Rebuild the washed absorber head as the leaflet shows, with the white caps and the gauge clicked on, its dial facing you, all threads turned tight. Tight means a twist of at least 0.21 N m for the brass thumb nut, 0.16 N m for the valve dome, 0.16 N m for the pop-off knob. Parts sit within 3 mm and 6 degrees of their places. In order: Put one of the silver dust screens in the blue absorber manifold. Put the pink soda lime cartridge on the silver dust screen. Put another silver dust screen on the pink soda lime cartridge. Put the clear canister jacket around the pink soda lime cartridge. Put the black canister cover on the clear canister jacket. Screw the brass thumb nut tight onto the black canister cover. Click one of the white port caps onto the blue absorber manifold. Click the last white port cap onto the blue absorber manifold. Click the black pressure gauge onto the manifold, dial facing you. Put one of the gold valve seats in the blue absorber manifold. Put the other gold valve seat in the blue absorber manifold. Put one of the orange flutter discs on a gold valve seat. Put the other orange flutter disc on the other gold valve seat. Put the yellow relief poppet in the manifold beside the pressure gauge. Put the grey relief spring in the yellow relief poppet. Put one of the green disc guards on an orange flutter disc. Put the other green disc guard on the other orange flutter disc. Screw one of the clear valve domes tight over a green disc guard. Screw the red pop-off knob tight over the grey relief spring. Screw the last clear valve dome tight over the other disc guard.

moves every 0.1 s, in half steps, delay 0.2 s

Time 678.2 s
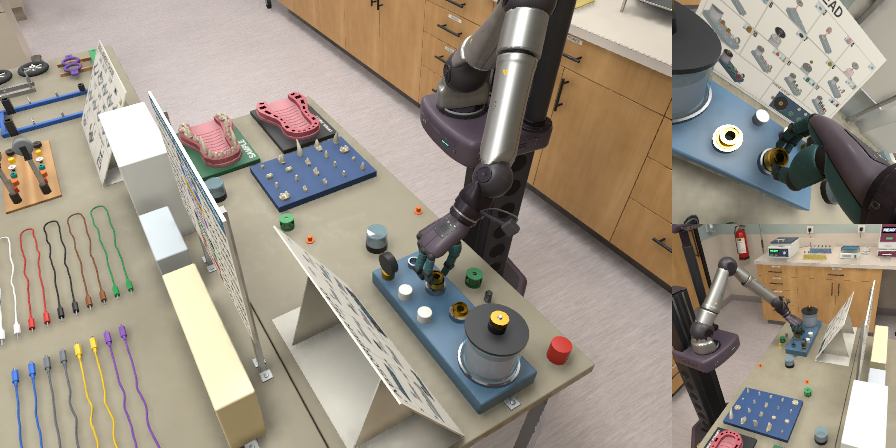C542 R541707438498600500410499456023t515527624i524565625m507565625r490542556l478542551e586591510

R501506503e496504494
R499508502
R499508502
R499508502
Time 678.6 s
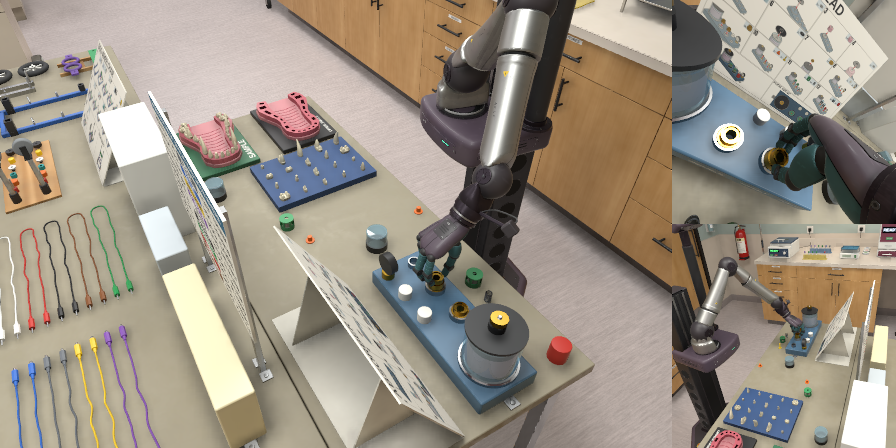C542 R541708438499600500410499456023t515527624i524565625m507565625r490542556l478542551e585592510

hold
hold
hold
hold
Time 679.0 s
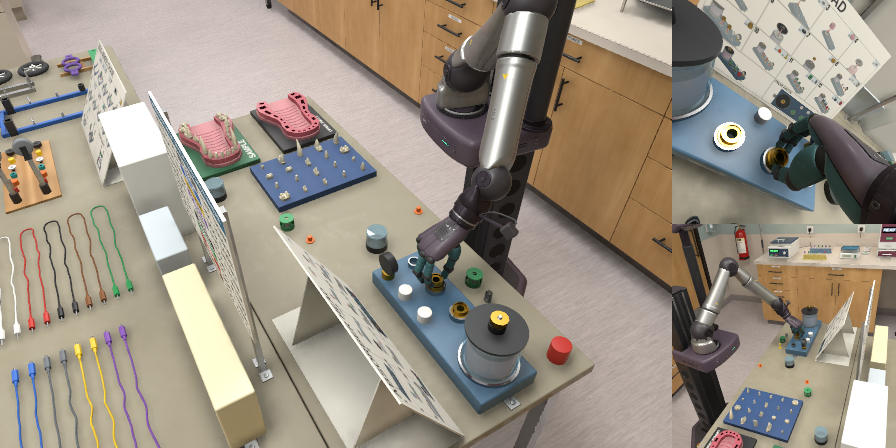C542 R541709438499600499410499456023t515527624i524565625m507565625r490542556l478542551e585592509

R501500503
R501504503
R501506503
R501506503
R499506502
R499506502
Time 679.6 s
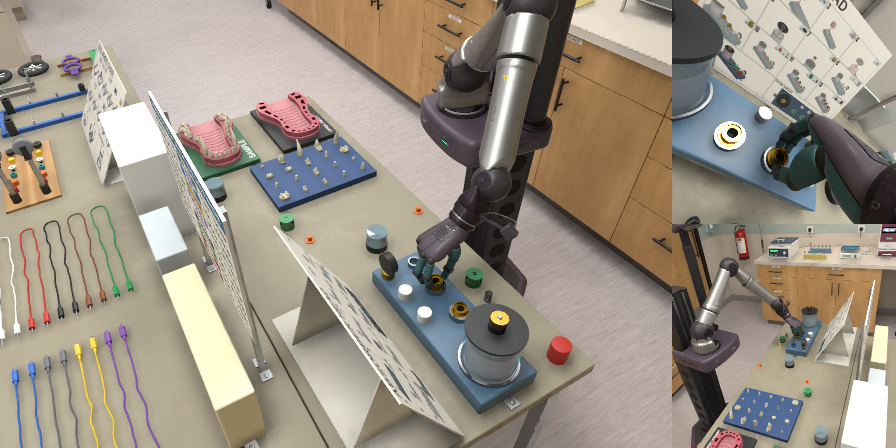C542 R541710438499600499410499456023t515527624i524565625m507565625r490542556l478542551e586593509

hold
hold
hold
R501498503t501511498i499495499m499495498r500501500
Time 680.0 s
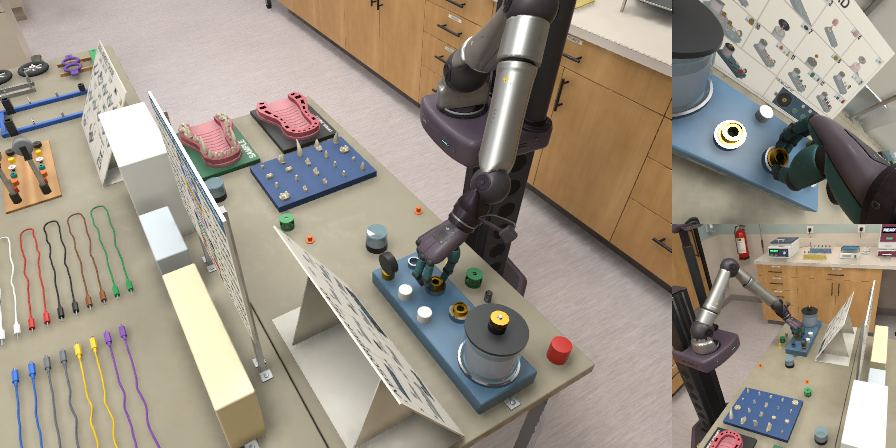C542 R541711438499600499410499456023t515527624i524565625m507565625r490542556l478542551e586594508

R501496503t500504499i500498499m500498499
Rt500499500i500501500m500501500r500499500
R501492503t500497500i500503500m501503500r500499500
R501474503t500495500i500505500m500505500
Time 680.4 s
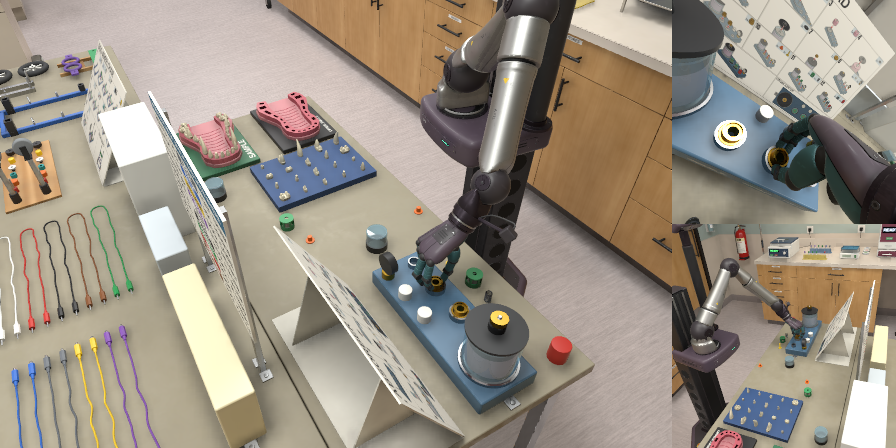C542 R541711438499600499410499456024t515527625i524566625m506566625r490543556l478542551e586594508

R500454511500504500500t500491500i500509500m500509500r500500503l500498504
R501448548500514500500t500494500i500507500m500507500r500499504l500499503
R499456590500526500500r500499507l501498506
R500474627500538500500l501500503
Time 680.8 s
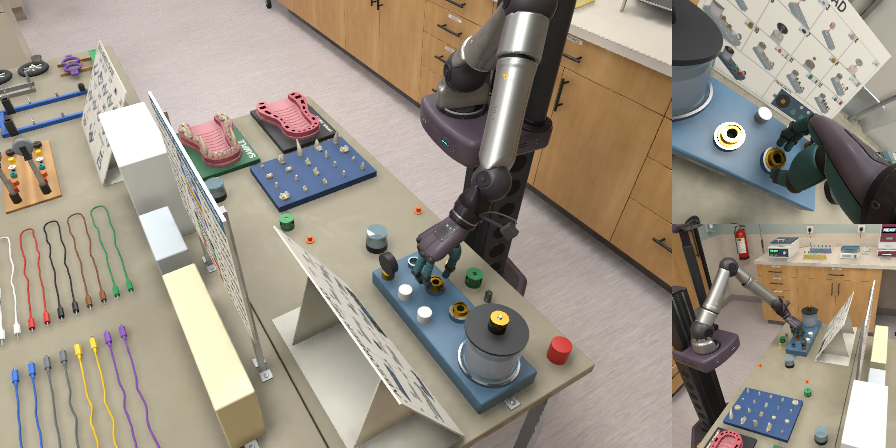C542 R541707438499600499410499457039t515519625i524573625m507574625r490541558l478540553e585590512

R500488637500542500500r500500502l500500503
R500496603500532500500r500500502l500500502
R500500560
Rr500500502
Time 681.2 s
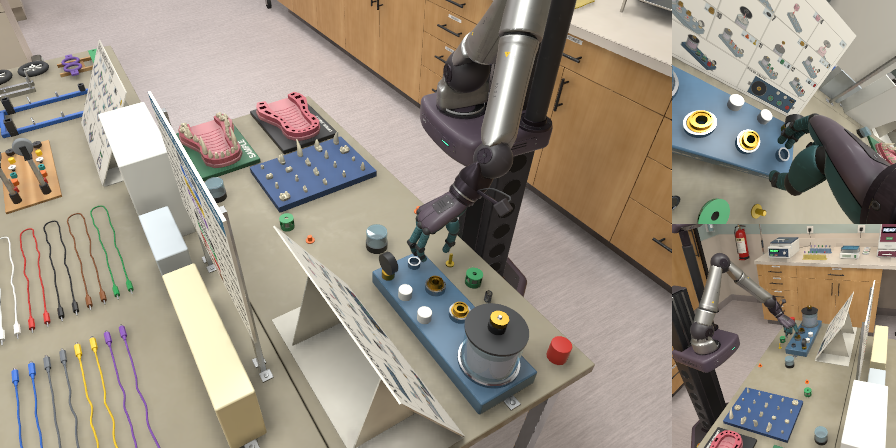C542 R541703457499600499403499476043t515518624i524575625m507576625r490541563l478540557e589584521

Rr500500502l501500501
hold
hold
Ri499501500m500499500
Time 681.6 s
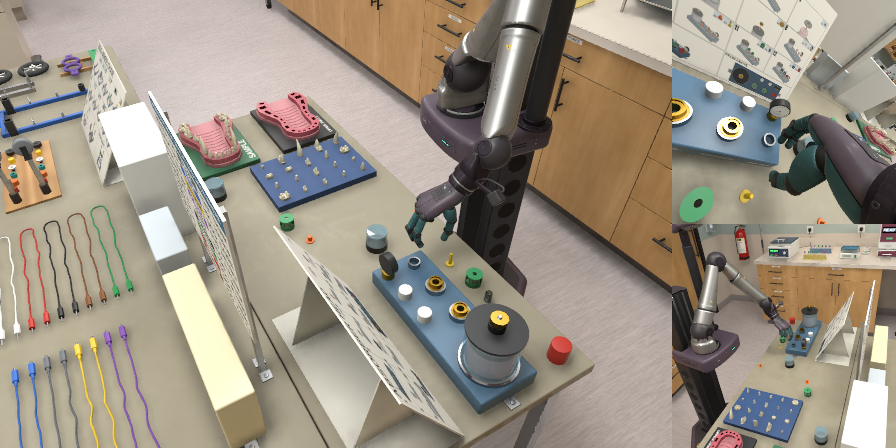C542 R541703461499600499402499480043t515518624i524575625m507576625r490540566l479540559e590583522

Rt500493501i498509502m499490495
Rt500482501i495520501m498475479
Rt501475499i495525498m499471460
Rt501478497i494519496m501481462
hold
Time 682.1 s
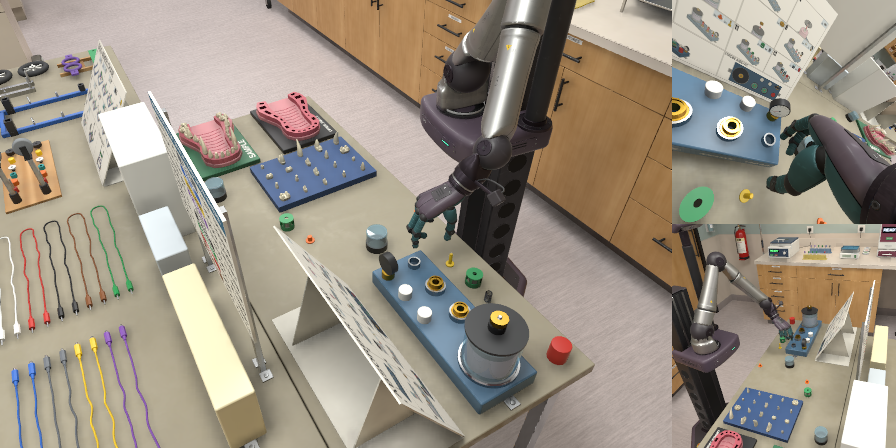C542 R541703461499600500402499480061t515497625i519599625m505546593r490540566l479540559e590583522

Rt500494499m501498491
Ri499501500m500500495
Rm500501495
Rm500501497
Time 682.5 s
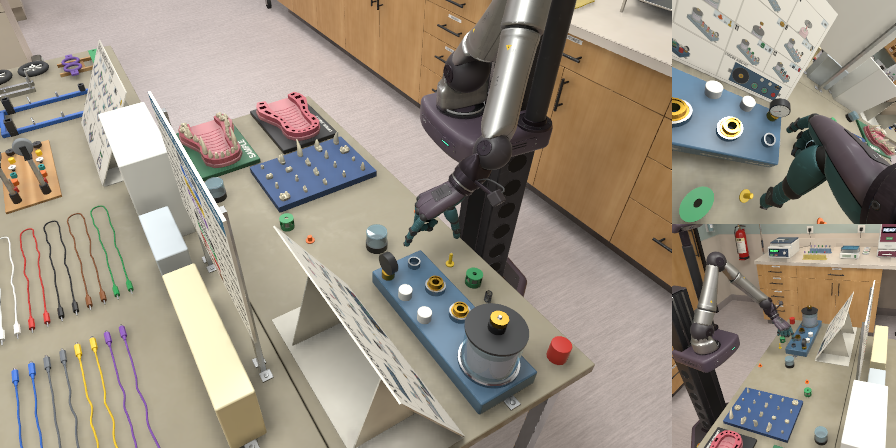C542 R541703461499600500402499480072t515488623i516606623m506543576r490540566l479540559e590583522

hold
hold
R500500511500504500500t500512502i500488502
R499502519500506500500t500517502i500482502
R499502530500508500500i500485501
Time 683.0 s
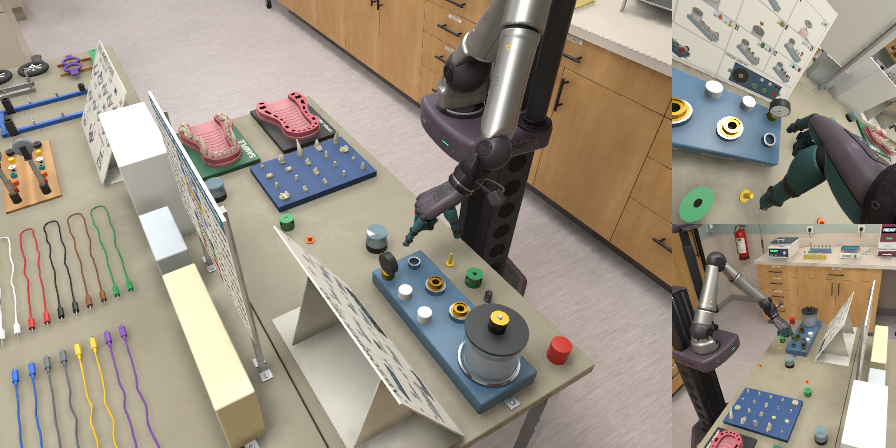C542 R541703462499600500402499481067t515491624i515602625m506544574r490540566l479540559e590583522

R499504536500510500500t500510500i500489500
R500506543500512500500t500509500i500489500
R499508551500514500500t500511500i500489500
R501510558500518500500t500510500i500489500
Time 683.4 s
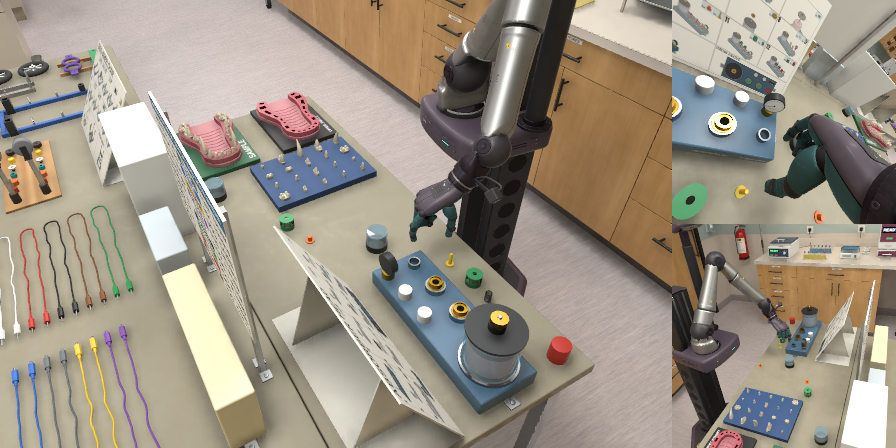C542 R541704467499600500401499486040t516508625i515582626m506544574r490540566l479540559e590582523

R500510565501520498500t500509500i500489500
R500512566501522498500t500509500i500494500
R500510566501522498500t500500499i500497499
R500512566500522500500t500505498i500492498m500500499r500500499l500500499
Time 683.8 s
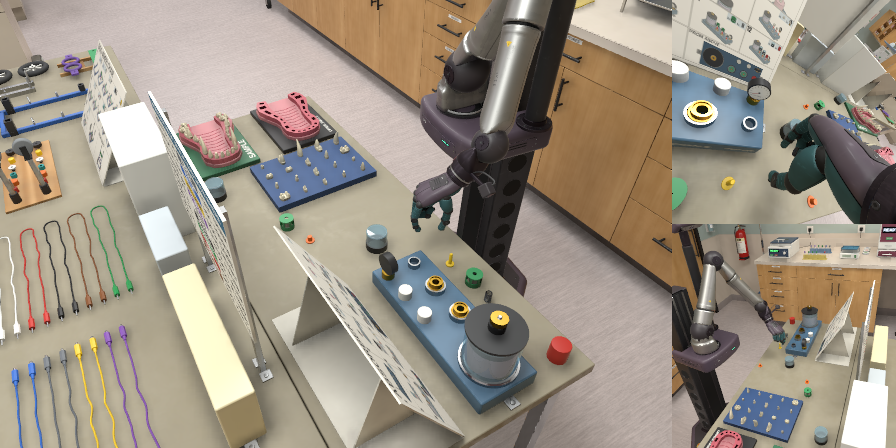C542 R541705476499600500400499496021t515520625i516569626m506544574r490540566l479540559e592581526

R499510568500522500500t500503499i500497499m500500499r499500500l500499500e500494511
R499512568500522500500t500508499i500494499m500500499r500500499l500500499e498496510
R500510566500524500500t500511498i501492498m500500497r500500497l500500497
R500512566500524500500t500512497i501489497m500500497
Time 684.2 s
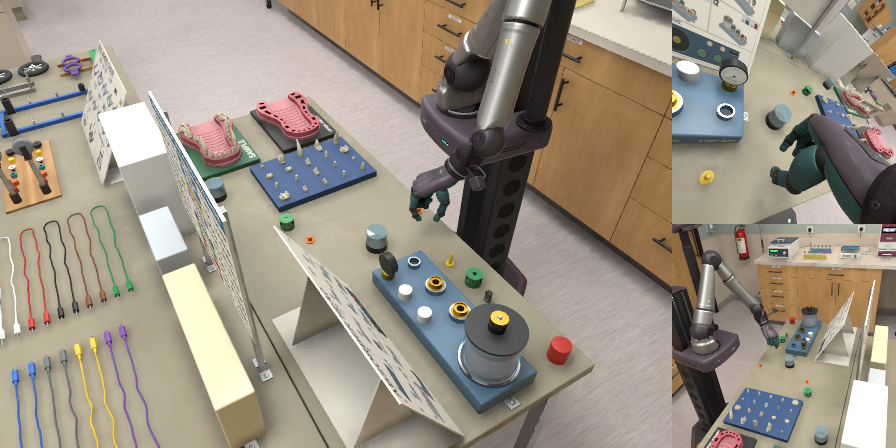C542 R541708488499600500401500510012t515527623i516563624m506544573r490540565l479539558e592580527

R500510566500524500500t500498501i500504501m500500502r500500501l500500502
R499512568501522498500t500493503i499511503m500500502l500500502
R499512568501522498500m500500502
R499514568501522498500i499504501m500500501r500500501l500500501
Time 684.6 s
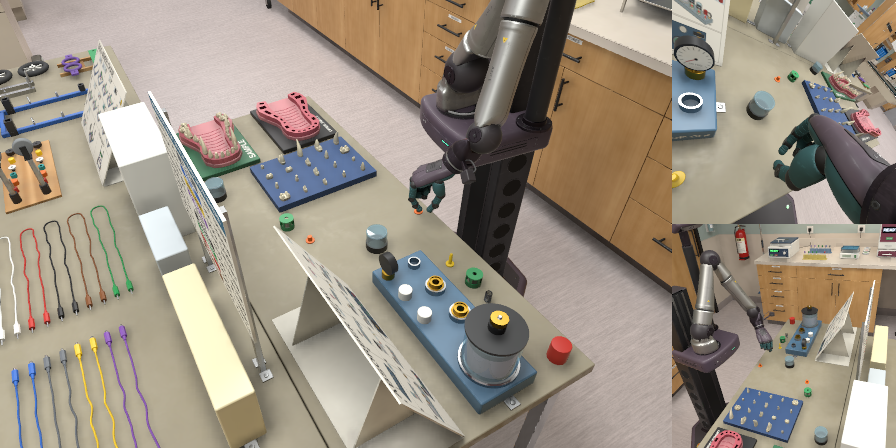C542 R541710498500600500403500523012t515527624i516566625m506543573r490540565l479539559e592580529

R500516565500522500500
R500518560500518500500
R500520554500516500500
R498522542500514500500
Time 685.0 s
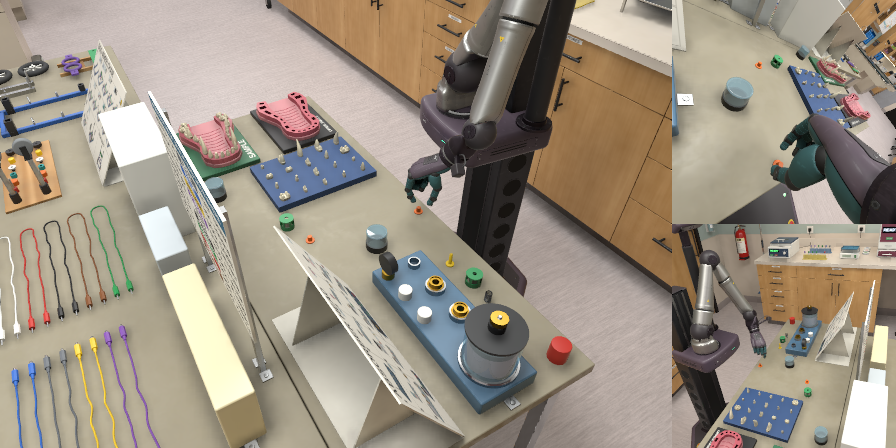C542 R541712507500600500406500533015t515526625i515568625m506543574r490540566l478539559e593580529

R498524532
R499524519500506500500
R500522511
R500516504
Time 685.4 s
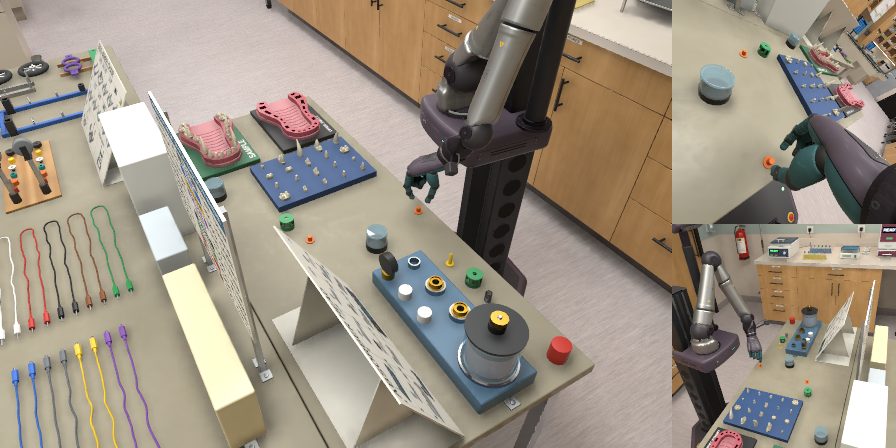C542 R541716513500600500408500539015t515526625i515568625m506543574r490540566l478539559e595583525

hold
hold
hold
hold
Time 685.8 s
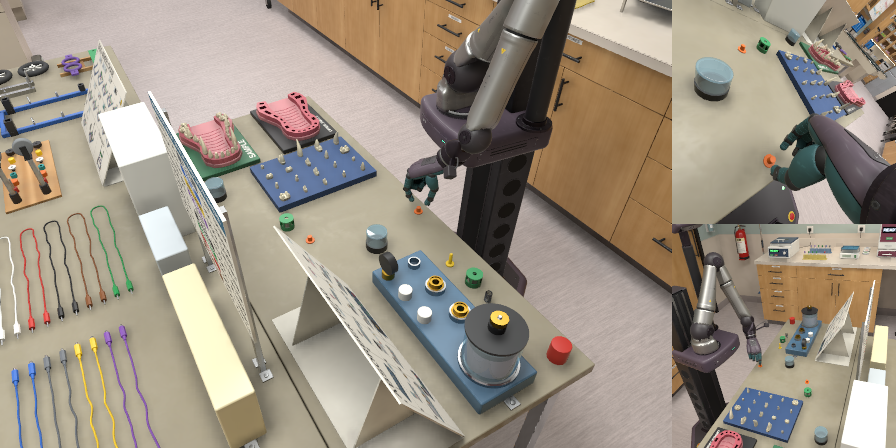C542 R541718513500600500408500539015t515526625i515568625m506543574r490540566l478539559e596585523

R499508502
R499518502
R499524502
R499522502
R499514502
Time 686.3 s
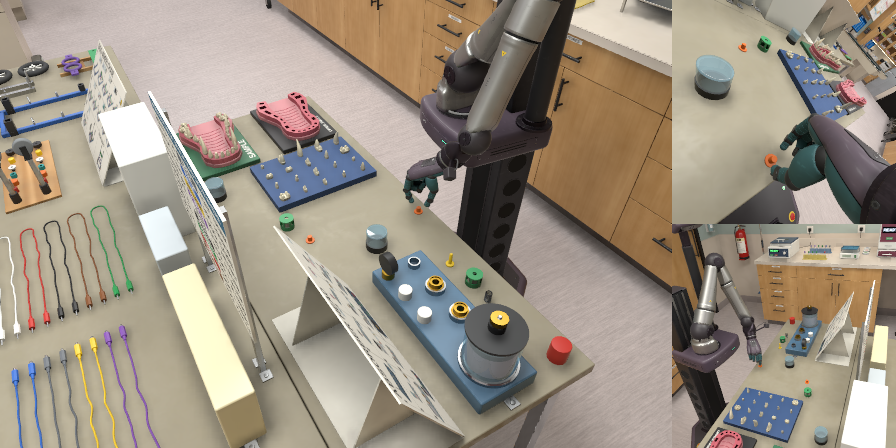C542 R541720513500600500408500539015t515526625i515568625m506543574r490540566l478539559e597587520

hold
hold
hold
R502502501501514498500
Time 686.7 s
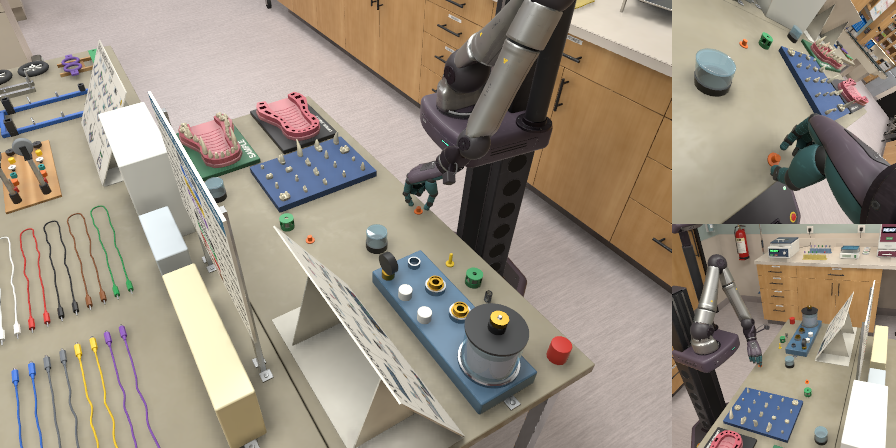C542 R541722513500600500408500539015t515526625i515568625m506543574r490540566l478539559e598588518

R502506501501528498500
R500508500501538498500
R500508500500540500500
R499506502500530500500
hold
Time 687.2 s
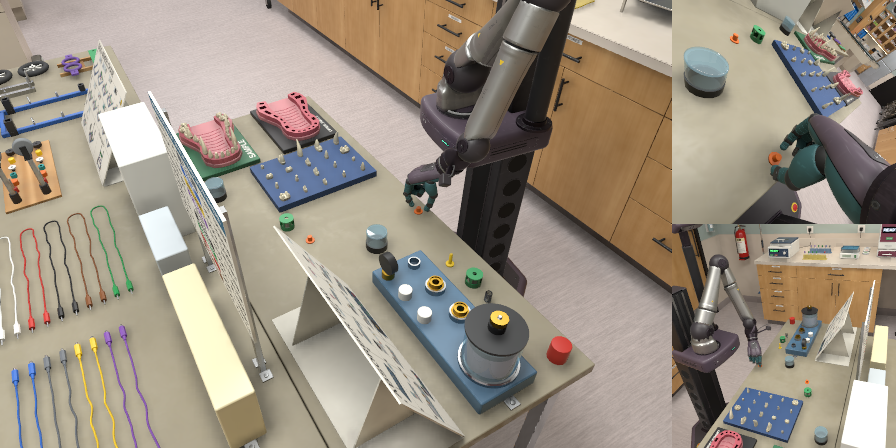C542 R541723513501600500414501552015t515526625i515568625m506543574r490540566l478539559e593589516

hold
hold
hold
Rt500508500i500495500
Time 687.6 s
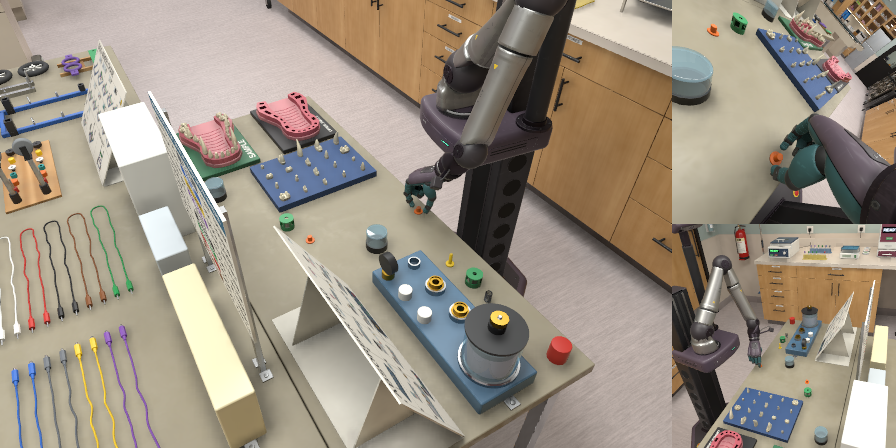C542 R541723513501600500420500560015t515526625i515568625m506543574r490540566l478539559e592589515

hold
R501502503t499507500i500494500
Rt500506499i501494500
Rt500506499i501494500
Rt500505500i501494500
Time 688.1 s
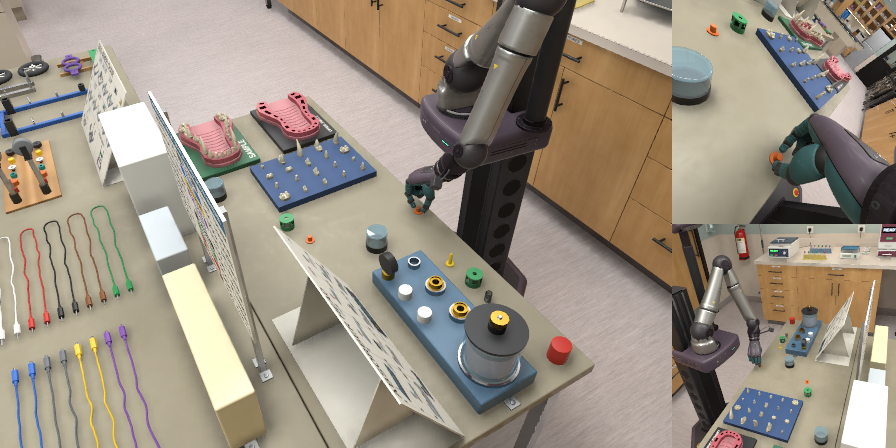C542 R541724513501600500420500560002t515535625i516561626m506543574r490540566l478539559e592590514

R500498500t500503499i500496499
Rt501507497i501492497m500500498r500500498l501500498
R500496500t501512495i502488495m500500497r500500497
R499490502i502489496m500500497r500500497l501500497
